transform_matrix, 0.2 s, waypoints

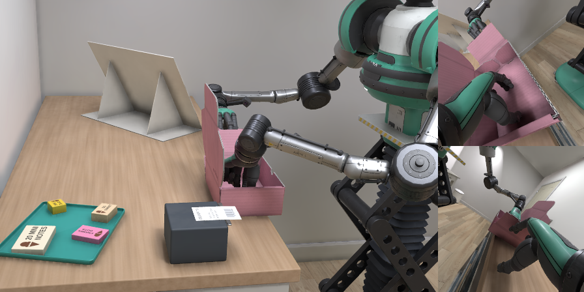R 415 -198 920, -1 61 -79, 0 79 61, 84, tips 15 -3 124, 23 95 127, 6 97 125, -10 40 66, -22 39 60. L 434 70 877, 0 -1 -100, 1 100 -1, 59, tips 14 -10 124, 23 -84 125, 6 -85 125, -10 -40 64, -22 -40 58. Base. Camera 753 1237 1403, -20 -93 -31, -98 19 5
right matrix: -1.000 0.004 -0.007 0.415 -0.001 0.794 0.607 -0.198 0.008 0.607 -0.794 0.920; gripper: 0.084; thumb: 0.015 -0.003 0.124; index: 0.023 0.095 0.127; middle: 0.006 0.097 0.125; ring: -0.010 0.040 0.066; little: -0.022 0.039 0.060
left matrix: -1.000 0.013 -0.003 0.434 0.013 1.000 -0.005 0.070 0.003 -0.005 -1.000 0.877; gripper: 0.059; thumb: 0.014 -0.010 0.124; index: 0.023 -0.084 0.125; middle: 0.006 -0.085 0.125; ring: -0.010 -0.040 0.064; little: -0.022 -0.040 0.058
base: 0.000 0.000 0.000

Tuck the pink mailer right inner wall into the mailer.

right matrix: -1.000 0.013 -0.005 0.416 0.006 0.731 0.682 -0.171 0.012 0.682 -0.731 0.932; gripper: 0.078; thumb: 0.015 0.006 0.125; index: 0.024 0.099 0.125; middle: 0.006 0.092 0.125; ring: -0.010 0.040 0.065; little: -0.021 0.039 0.059
left matrix: -1.000 0.012 -0.014 0.432 0.012 1.000 0.002 0.072 0.014 0.001 -1.000 0.864; gripper: 0.064; thumb: 0.015 -0.008 0.124; index: 0.023 -0.087 0.125; middle: 0.006 -0.086 0.125; ring: -0.010 -0.040 0.065
